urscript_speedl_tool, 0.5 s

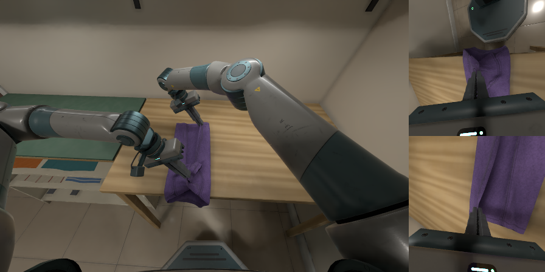R -20 526 561, 46 89 0, -89 46 1, 3. L -65 499 262, 44 90 0, -90 44 0, 3. Base. Head 0 48. Camera 572, 0 75 67, 100 0 0

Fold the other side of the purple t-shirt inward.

speedl(in_tool([-0.001, 0.016, 0.014, 0.11, -0.01, -0.01]), a=5) # right
rq_move(251) # right
speedl(in_tool([0.000, 0.032, 0.032, 0.10, 0.01, 0.00]), a=5) # left
rq_move(255) # left
set_base([0.000, 0.000, 0.000])
set_head([0.00, 0.00])
